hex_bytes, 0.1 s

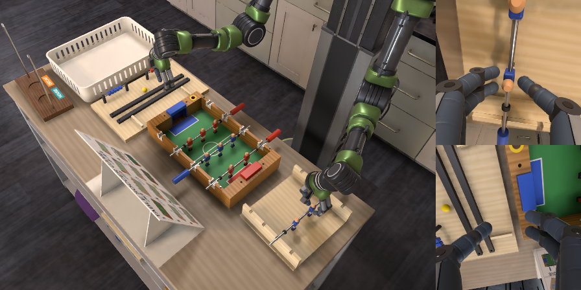R -201 999 1099, 2 100 -2, 58 -3 -81, 43, tips 0 -30 145, 12 30 146, -12 29 147. L 334 1117 624, 7 100 -7, -64 10 76, 24, tips 0 21 146, 12 -20 147, -12 -20 146. Base. Camera 2056, 1 78 62, 100 -1 0

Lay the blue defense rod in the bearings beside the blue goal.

800800800800800800A89800800800800800800800800800800800800807807800D00800800800800800800800800800800800800
